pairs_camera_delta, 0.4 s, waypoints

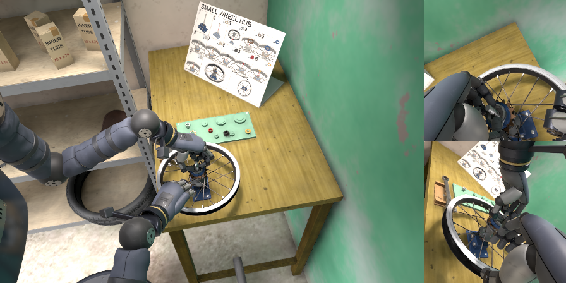R -98 162 887, 19 34 92, 33 -90 27, 40, tips 15 20 124, 21 75 125, 4 74 126, -12 75 122, -27 77 109. L -44 81 957, 12 76 64, -94 29 -17, 8, tips 17 -30 106, 18 -63 108, 6 -44 74, -10 -40 66, -22 -39 59. Base. Camera 897, -6 -63 -77

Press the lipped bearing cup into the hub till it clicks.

R: position x=+0 y=+0 z=+0 grip=+1 thumb thumb_x=+0 thumb_y=-1 thumb_z=+0 index index_x=+0 index_y=+0 index_z=+0 middle middle_x=+0 middle_y=+0 middle_z=+0 ring ring_x=+0 ring_y=-1 ring_z=+0 little little_x=+0 little_y=+0 little_z=+0 | L: position x=+0 y=+4 z=+5 grip=-4 thumb thumb_x=+0 thumb_y=-3 thumb_z=-2 index index_x=+0 index_y=+5 index_z=-2 middle middle_x=+0 middle_y=+0 middle_z=-2 ring ring_x=+0 ring_y=-1 ring_z=-1 little little_x=+0 little_y=+0 little_z=-1 | base forward=+0 left=+0 turn_left=+0.0
